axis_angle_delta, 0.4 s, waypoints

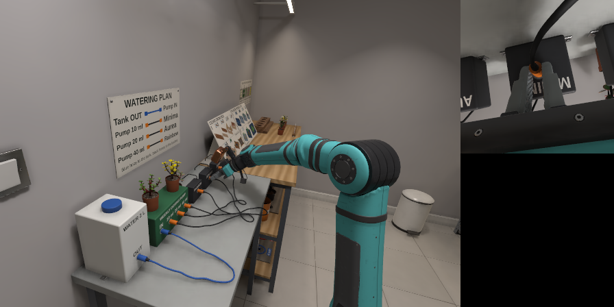R 465 -661 904, 74 -24 -63, 31 95 0, 14. Camera 435 367 1420, -4 -93 -35, -100 2 6

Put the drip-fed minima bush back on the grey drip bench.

position: -0.1 0.0 0.0; rotation: -0.19 -0.98 0.05 0.4; gripper: 3.2
